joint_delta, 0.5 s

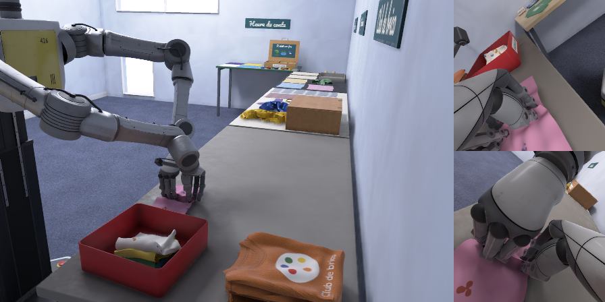R joints 68 17 -83 65 103 -42 -47, 635 98 17, 0 1 -100, -8 100 1, 0, tips 17 39 134, 26 52 135, 8 55 136, -12 51 132. L joints 78 43 -126 94 13 7 56, 553 84 17, 0 -1 -100, -9 100 -1, 0, tips 17 -42 134, 25 -55 136, 4 -53 135, -11 -51 132. Torso joints 782. Base. Camera 1107 -946 586, -30 90 -33, 95 33 3

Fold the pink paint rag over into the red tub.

R520518487533509508522500t504535484i493482491m498489494r500500500 L523512492527500495509500t503469486i496518492m501510494r500500500
